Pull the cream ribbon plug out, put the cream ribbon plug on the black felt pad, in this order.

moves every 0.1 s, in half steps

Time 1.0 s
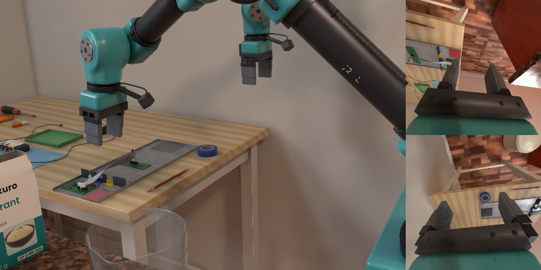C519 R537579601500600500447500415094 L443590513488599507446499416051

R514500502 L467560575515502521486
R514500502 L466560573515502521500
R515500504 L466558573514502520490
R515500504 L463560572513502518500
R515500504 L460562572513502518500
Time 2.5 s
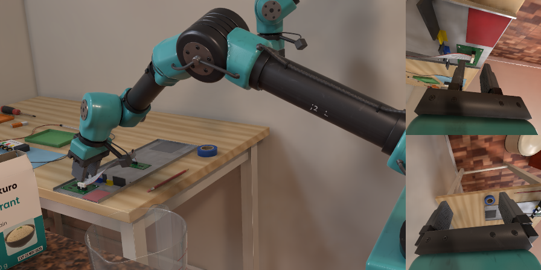C519 R546579603500600500447500415094 L419625551465591523444500417032

hold
L500500500500500500486
L495504503
L490506507
L485510510
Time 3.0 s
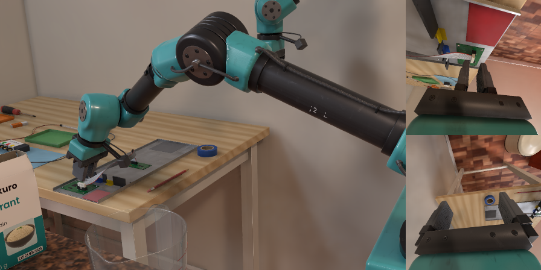C519 R546579603500600500447500415094 L418625552465591524445500417018

L483514514
L483518514
L485518513
L489516508
L492514506
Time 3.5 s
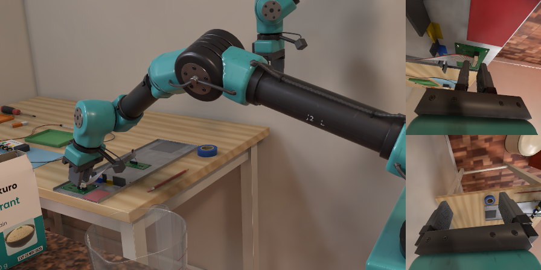C519 R546579603500600500447500415094 L414630556465591523444500417018

L495508503
L498506501
L498502501
L498502501500500500482
hold
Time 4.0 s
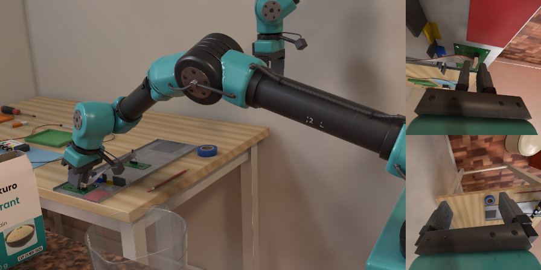C519 R546579603500600500447500415094 L414631556465591523445500417017

L500500500
hold
hold
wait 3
L500496500
L500492500
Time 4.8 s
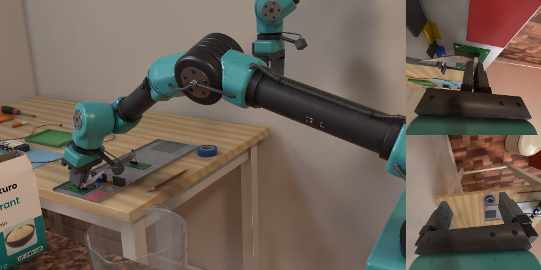C519 R546579603500600500447500415094 L413631556465591523444500417006

L500488500
L500482500
L500476500
L500474500
L502480499
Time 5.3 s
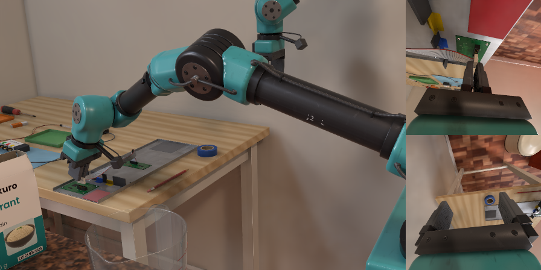C519 R546579603500600500447500415094 L413627556465591523444500417006

L502490499500500500500
L500486500
L500488500
hold
hold
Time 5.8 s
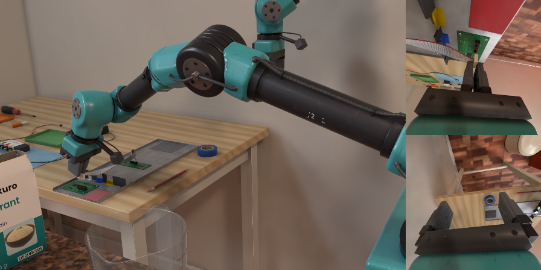C519 R546579603500600500447500415094 L413624556465591524444500417006

hold
L503490505498506501500
L509480513495514503500
L518464526492524506500
L528454539489534508500
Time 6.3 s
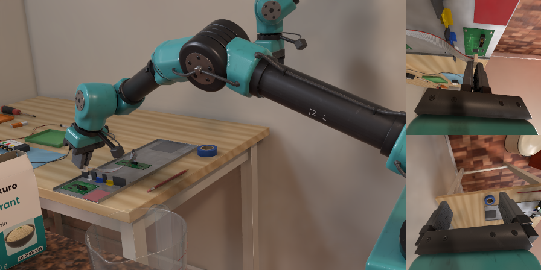C519 R546579603500600500447500415094 L417618560465591524433494426006

L536450551486544512500
L542454556485550513500
L548460562483552514500
L548466564485550513500
L550474568486550515500
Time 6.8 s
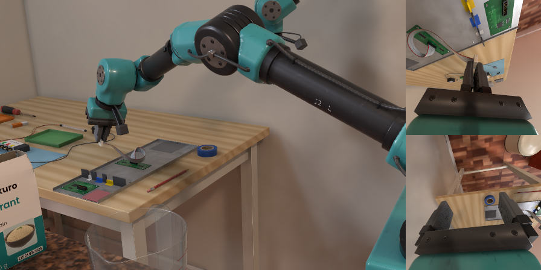C519 R546579603500600500447500415094 L429607576466590528409476466006

L552478566484552516500
L553484568484552516500
L553488568484550516500
L551494569484550516500
L550498568484552516500
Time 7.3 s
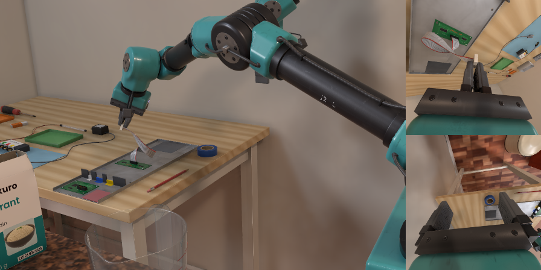C519 R546579603500600500447500415094 L443604595467589531410460517006

L550504568484552516500
L550504568485552518500
L549512566485550518500
L548516564485550518500
L545522564485550518500
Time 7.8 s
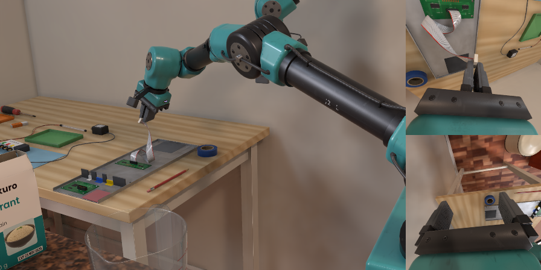C519 R546579603500600500447500415094 L457607613468589534437454562006

L544526562488550518500
L540532557487550519500
L535534554487550519500
L531540547487550519500
L525542539487550519500
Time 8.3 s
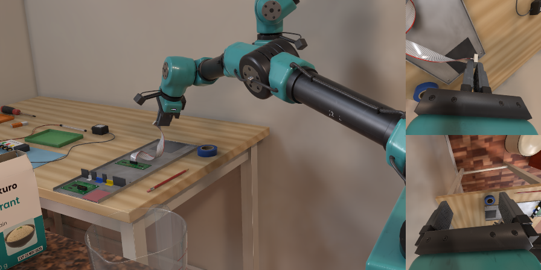C519 R546579603500600500447500415094 L467616628469588537483456588006

L521544529487550519500
L515546521488552521500
L509542513488550521500
L505540507488548521500
L501536502488544518500
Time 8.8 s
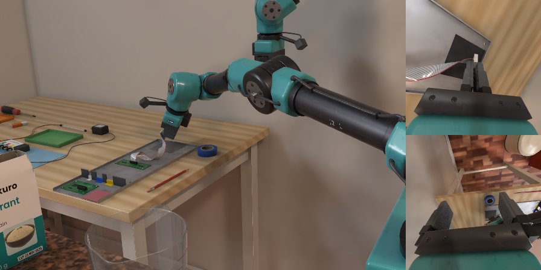C519 R546579603500600500447500415094 L470628632471587541533469589006

L499532498490538517500
L500524500494528512500
L500518500497516507500
L499514498498508504500
L499508498498502501500
